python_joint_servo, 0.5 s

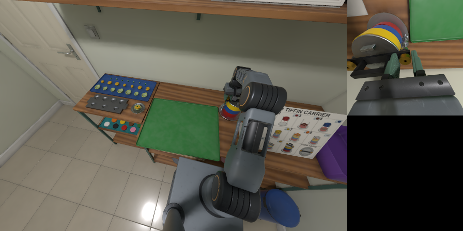R joints 4 49 68 0 63 167, 635 -39 163, 1 -1 -100, -16 99 -1, 30. Torso joints 547. Base. Head 14 55. Camera 9 184 744, 55 14 -82, 25 -97 0
arm.servo_j([0.065, 0.850, 1.189, -0.007, 1.096, 2.914])
arm.gripper.move(0.030)
torso.move(0.547)
base.move(0.000, 0.000, 0.000)
head.move(0.253, 0.968)

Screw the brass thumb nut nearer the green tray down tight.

arm.servo_j([0.066, 0.821, 1.177, -0.004, 1.135, 2.535])
